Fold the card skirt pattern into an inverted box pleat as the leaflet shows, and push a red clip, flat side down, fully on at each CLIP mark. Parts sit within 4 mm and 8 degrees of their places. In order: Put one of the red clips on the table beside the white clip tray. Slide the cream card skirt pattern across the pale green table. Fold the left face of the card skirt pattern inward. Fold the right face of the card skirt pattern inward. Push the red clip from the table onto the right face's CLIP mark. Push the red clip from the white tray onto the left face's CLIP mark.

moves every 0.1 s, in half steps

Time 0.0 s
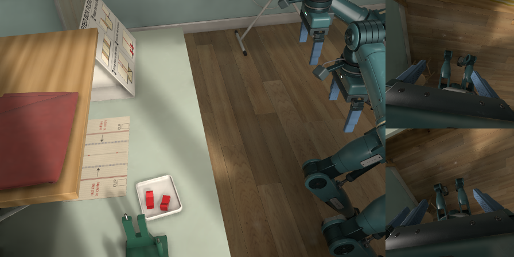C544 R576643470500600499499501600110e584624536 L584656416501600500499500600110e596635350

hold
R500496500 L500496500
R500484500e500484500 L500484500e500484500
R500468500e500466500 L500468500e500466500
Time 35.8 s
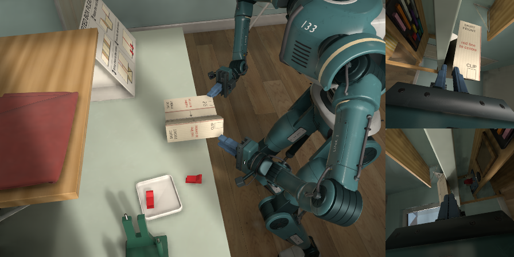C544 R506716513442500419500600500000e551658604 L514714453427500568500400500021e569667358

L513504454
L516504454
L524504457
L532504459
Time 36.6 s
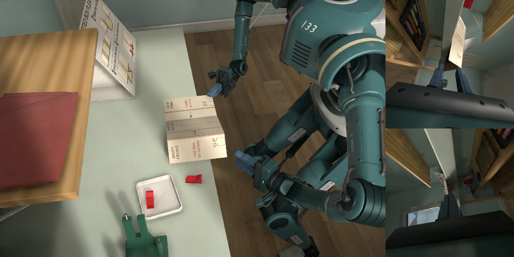C544 R506716513442500419500600500000e551658604 L526716435427500569500400500030e580658351

L513502490
hold
hold
hold
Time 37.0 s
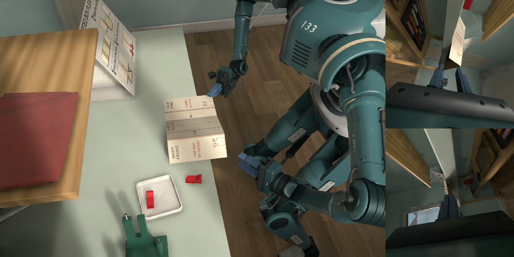C544 R506716513442500419500600500000e551658604 L528716434427500569500400500030e581657351

L497500504510500501500
L497498506520500503500e477522513
L497498511531500503500
L496498514540500505500
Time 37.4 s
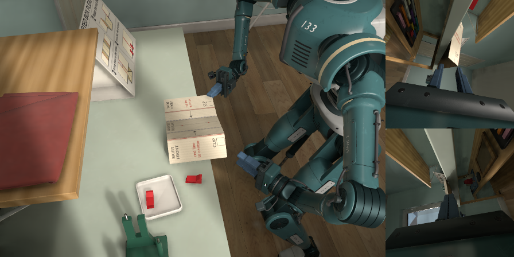C544 R506716513442500419500600500000e551658604 L527716436427487567502402482030e577661353

L496498514544500505500
L495498512546500504500
L497498511546500504500
L497498511544500505500
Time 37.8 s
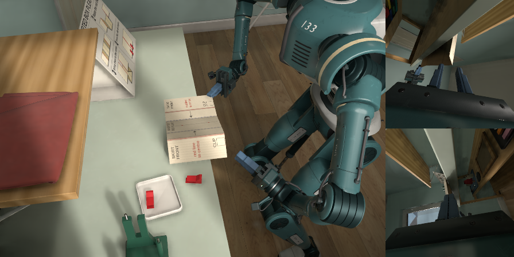C544 R506716513442500419500600500000e551658604 L526715439428463559504413450030e572673361

L496498509544500505500
L491498508541500504500e481544543
L480498505527500503500e478528531
L469500502512500500500
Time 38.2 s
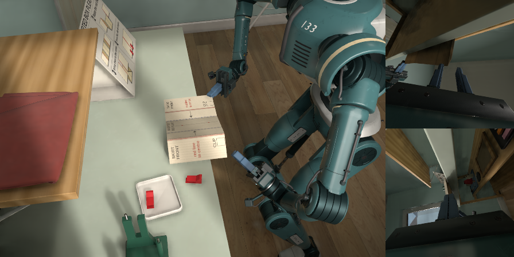C544 R506716513442500419500600500000e551658604 L523715440429448548507428431030e568682369

L465500499
L467500498
L470500496
L473500497
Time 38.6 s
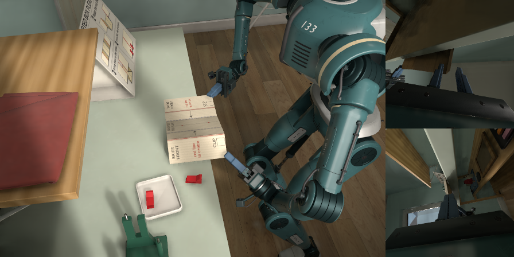C544 R506716513442500419500600500000e551658604 L516715440429448547506428430030e566682370

L478500498
L483500498
hold
hold
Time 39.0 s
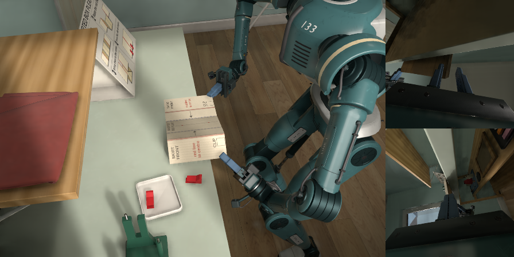C544 R506716513442500419500600500000e551658604 L513715439429448547506428430030e565682371

hold
L500500500500500500470
hold
hold
hold
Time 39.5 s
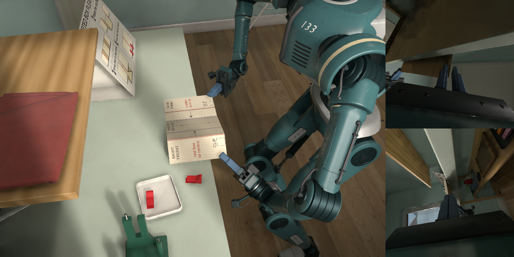C544 R506716513442500419500600500000e551658604 L513715439429448547506428430007e565682371

hold
hold
L501498497493500499500
L501492493480500497500
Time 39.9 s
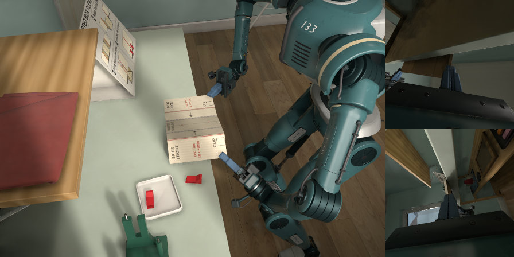C544 R506716513442500419500600500000e551658604 L513715439429449548507427432000e565681370

L503486489469500497500
L502482487464500497500
L502482487463500496500e512442456
L501484490465500495500
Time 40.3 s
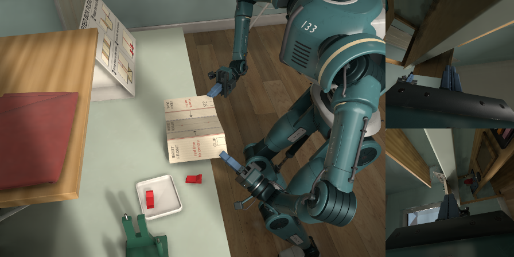C544 R506716513442500419500600500000e551658604 L513711437428464560505412453000e568671361

L501484493466500496500
L501484493464500497500
L503484496464500497500
L502484499466500496500
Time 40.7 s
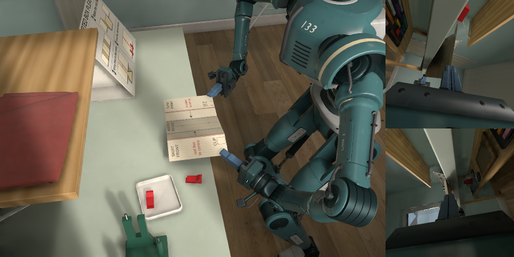C544 R506716513442500419500600500000e551658604 L514708435427483567502402479000e573659354

L500484504470500496500
L498486508472500495500
L498490513476500498500
L498494517483500498500
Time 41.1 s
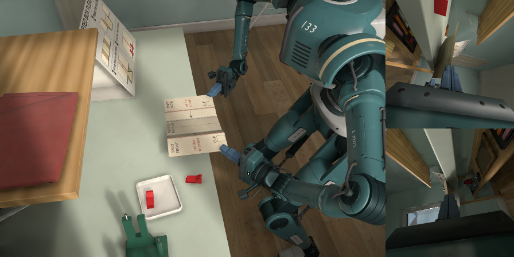C544 R506716514442500419500600500000e551658604 L513705436427499569500400500000e578653350

L500498516
L500500509497500499500
L499500503
hold
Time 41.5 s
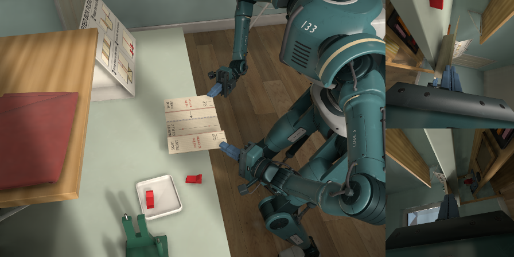C544 R506716514442500419500600500000e551658604 L513704438427502568500400503000e578653350

hold
L498504513495500498500
L499506526492500498500
L496504534495500498500
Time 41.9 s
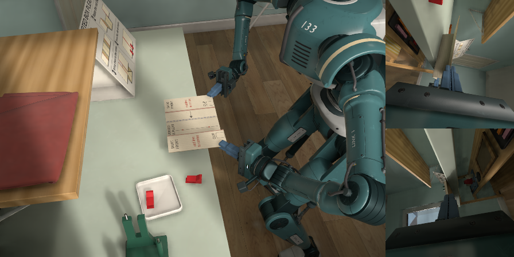C544 R506716513442500419500600500000e551658604 L513705441427505568500400506000e577654351

L497502536497500499500
L497506536496500497500
L496512534496502497500e474518515
L497518531e472520516
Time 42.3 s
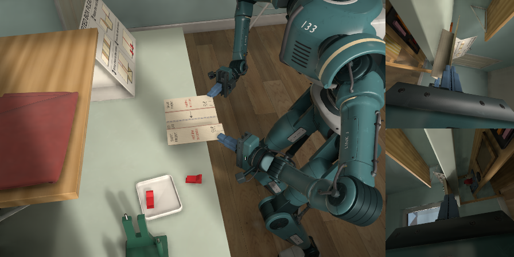C544 R506716513442500419500600500000e551658604 L512705449427505568500400507000e572658353

L496524530e475522516
L499530526
L497532520
L499534514
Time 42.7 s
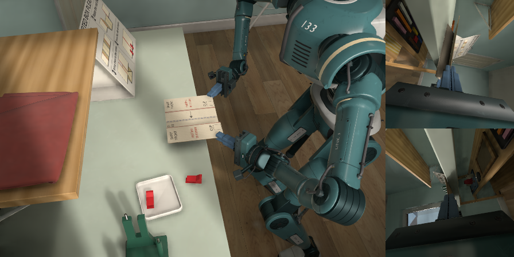C544 R506716513442500419500600500000e551658604 L512710455427505568500400507000e567664358

L500532509
L500528504499500498500
R498498501503500501500 L501522502502500499500
R500488500514500501500
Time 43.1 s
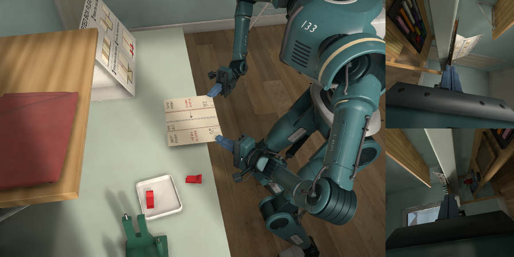C544 R506716513442501419500600501000e551658604 L512716457427504568500400507000e566668360

R499474498527502503500 L502506499499502498500
R500466496531502503500 L502502499
R501466493527500503500
R500470488513500502500
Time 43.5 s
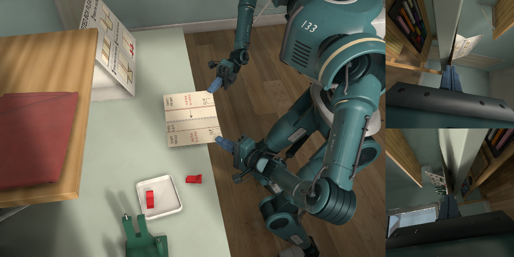C544 R506710512441516421498598521000e556650609 L511716457427505568500400507000e566668360

R500478488497500499500
R500488491493500499500
hold
hold
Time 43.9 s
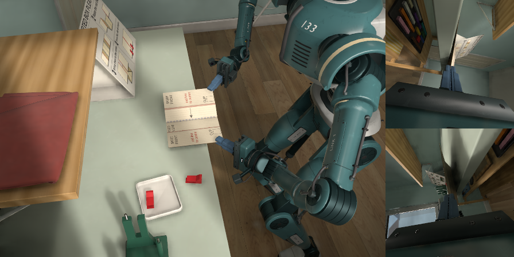C544 R506707511441515420498598520000e556650609 L512716456427505568500400507000e566668360

hold
R502494487489500497500
R502488476480500497500
R502488467480500497500
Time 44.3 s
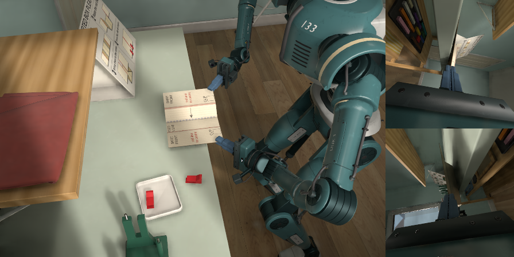C544 R506705509441510420498599513000e555651608 L512716456427505568500400507000e566668360

R503492464483500498500
R502496462
R502500462497500499500
R502504462
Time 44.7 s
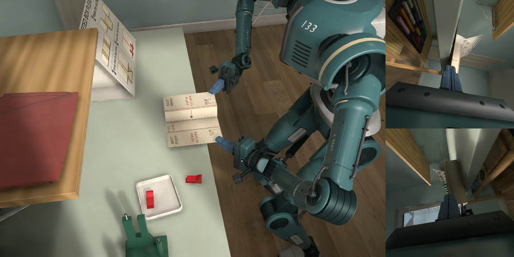C544 R507704501441503419499600505000e551657605 L512716456427505568500400507000e566668360

R503510464
R502516467e476524477
R501522469
R501526474
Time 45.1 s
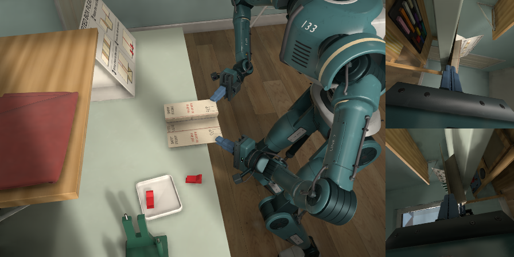C544 R508706493441503419499600505000e546662600 L512716456427505568500400507000e566668360

R500530479
R501532486
R500532491
R500526496
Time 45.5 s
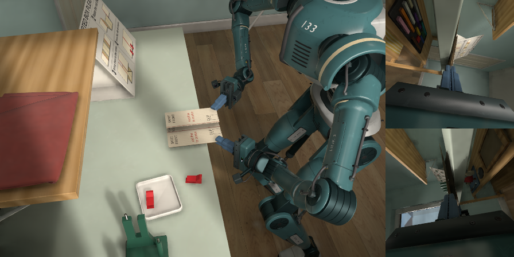C544 R508713489441503419499600504000e544668596 L512716457427505568500400507000e566668360

R499520498
R498512501
hold
hold
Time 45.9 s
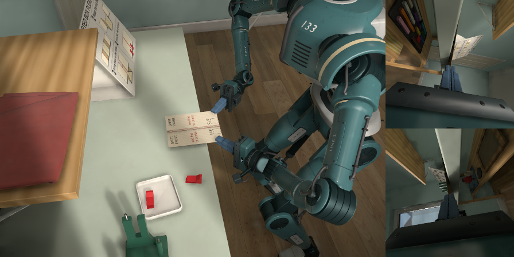C544 R508715489441503419499600505000e544669595 L512716457427505568500400507000e566668360

hold
R499502503502500499540
R499502503502500499540
R499500503500500500540
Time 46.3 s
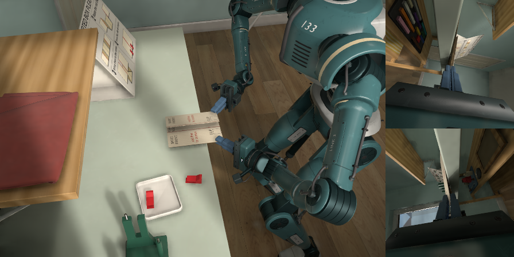C544 R508715489441504419499600505011e544669595 L512716457427505568500400507000e566668360

R500498500500500500540
R502500499500500500540
hold
hold
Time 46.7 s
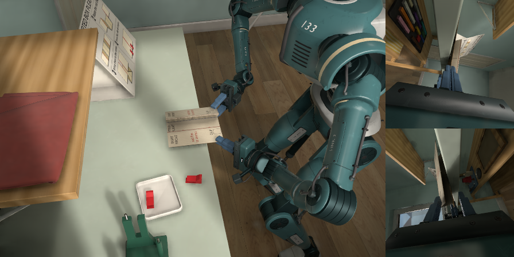C544 R508715489441504419499600505047e544669595 L512716457427505568500400507000e566668360

hold
hold
hold
R503500501
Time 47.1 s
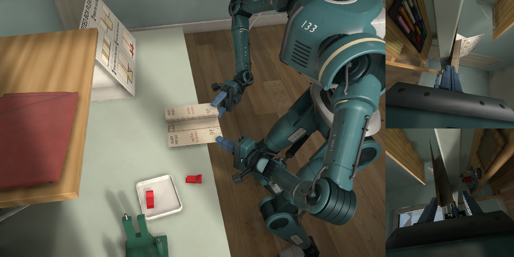C544 R508715489441504419499600505060e544669595 L512716457427505569500400507000e566668360

R513500507
R526500513
R538498518
R545488523
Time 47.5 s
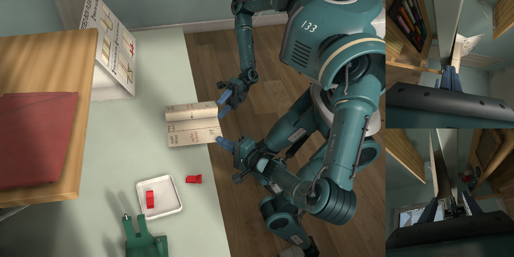C544 R515715492441504419499600505060e546668597 L512716457427505569500400507000e566668360

R553466525
R550448520500498500500
R536444503499492498500e514464524
R521450484501484497500
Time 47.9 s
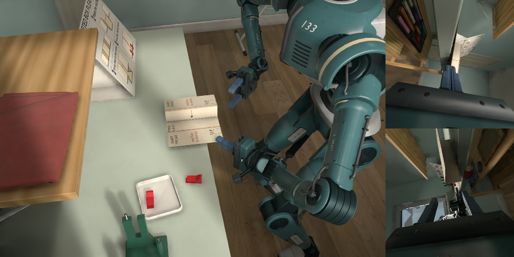C544 R524705494445505417500600505060e552662603 L512716457427505569500400507000e566668360

R510456474501480497500
R506460469502478499500
R505462468503476501500
R503462469505476502500
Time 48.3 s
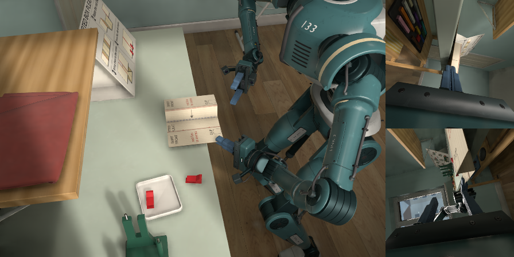C544 R525696488459507409500600508060e550657604 L512716457427505569500400507000e566668360

R501462469508474502500
R499464470511474503500
R498466471516474507500
R499466473519472510500
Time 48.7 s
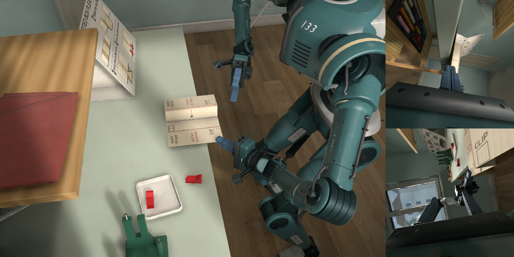C544 R525688482477515404494598517060e546652604 L512716457427505569500400507000e566668360

R493468476523472512500e466466489
R491472480523474512500e452446484
R493478483520478512500e443428477
R491484489519484510500e448422472
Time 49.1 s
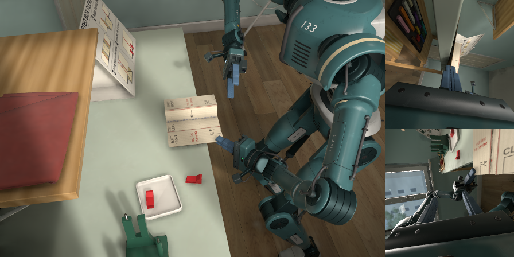C544 R523682478492530405481593531060e537641601 L512716457427505569500400507000e566668360

R489486492521486509500
R485486494526486510500
R479488496530486513500
R475490500534488511500
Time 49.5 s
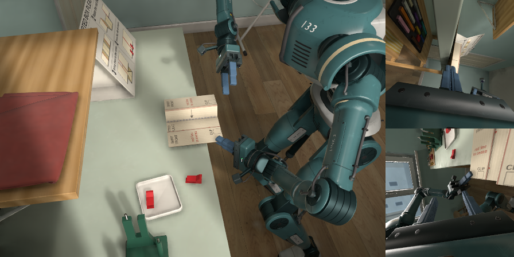C544 R520679476499548412470584546060e528620592 L512716457427505569500400507000e566668360

R473492506535490510500
R473496509537494509500
R471498510536496507500
R470500512535498505500
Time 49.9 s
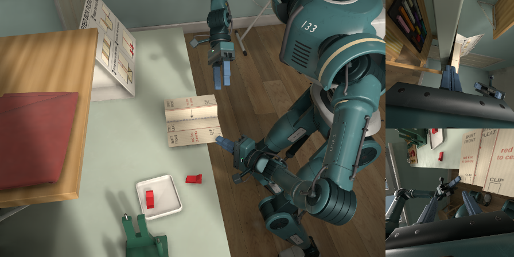C544 R514678478499569428464567565060e526601581 L512716457427505569500400507000e566668360

R469502515534500504500
R469506518536502503500e498460460
R468506520537504500500e496474464
R467508523536508498500e491484468
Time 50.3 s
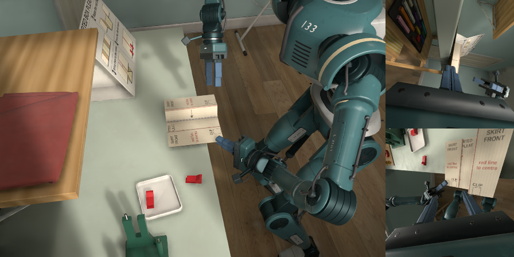C544 R507679482497586449466547581060e525592573 L512716457427505569500400507000e566668360

R468508525536510498500e488492470
R469510527535510496500e484502472
R467512528536512494500e479514475
R468514529535514492500e476522477
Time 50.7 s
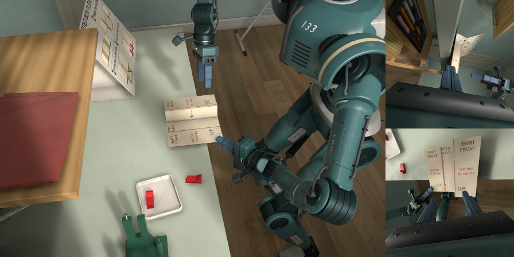C544 R500681488498596473475525593060e522593567 L512716457427505569500400507000e566668360

R468516532536516491500e474518471
R468516532535520489500
R465518527533520489500
R450524505523514492500
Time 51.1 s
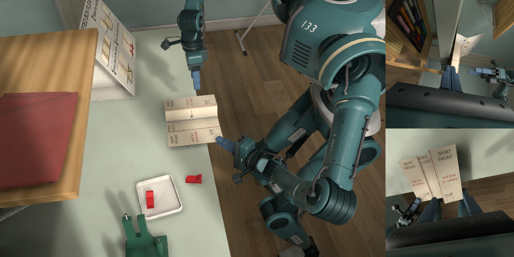C544 R493685494504600497489503599060e517596559 L512716457427505569500400507000e566668360

R431532479511506496500
R421536462
R419536454503500501500e470546430
R433530458
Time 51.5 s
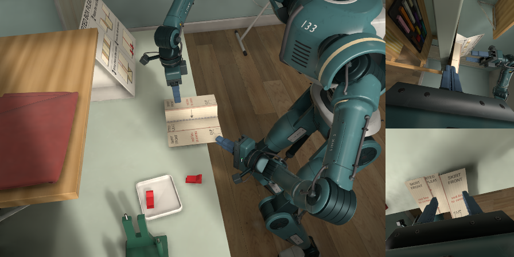C544 R477692486506600501491500600060e510605546 L512716457427505569500400507000e566668360

R452522467
R471512482
hold
R499500498
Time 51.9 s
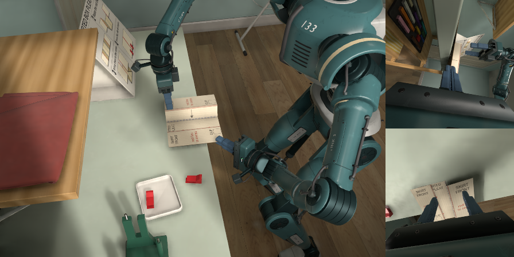C544 R472694482506600501491500600060e507610539 L512716457427505569500400507000e566668360

hold
R500502500
R500512500
R502526499
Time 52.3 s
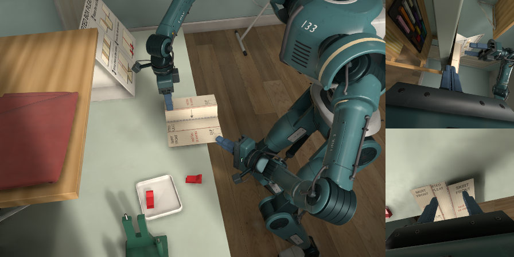C544 R472696482505600501491500600060e507610540 L512716457427505569500400507000e566668360

R504538495500498500500
R503544494e491538500
R503538489
R503530485
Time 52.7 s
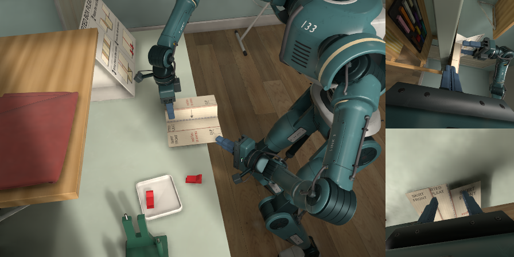C544 R473704481505600501490500600060e506617539 L512716457427505569500400507000e566668360

R504518475
R503512469
R504510466
R504512466
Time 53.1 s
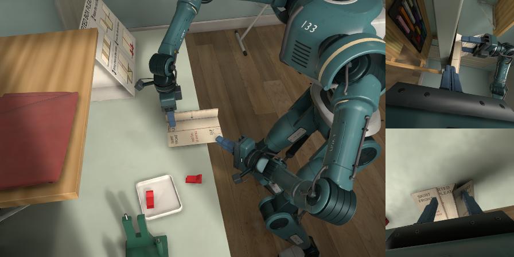C544 R474707474505600501490500600060e505620533 L512716457427505569500400507000e566668360

R503518469
R502522471
R502524476
R502524483498500501500
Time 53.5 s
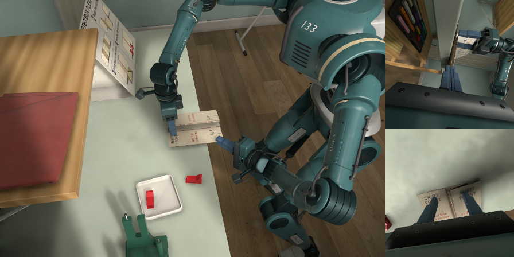C544 R474712468505600501490500600060e505624527 L512716457427505569500400507000e566668360

R502520492
R501512497
R499506498
hold
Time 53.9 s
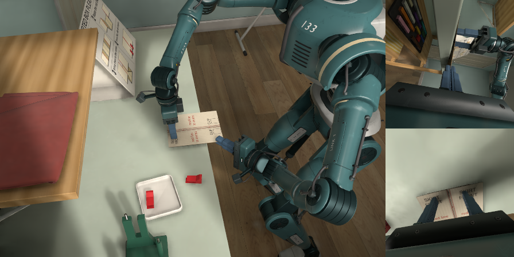C544 R474714468505600500490500600060e505626526 L512716457427505569500400507000e566668360

hold
R499504498
hold
R500506500
R500508500
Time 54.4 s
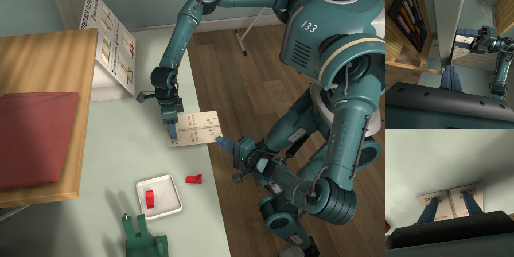C544 R474714467505600500490500599060e505626526 L512716457427505569500400507000e566668360

hold
R500508500
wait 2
R500508500 L500500500499500498538
hold
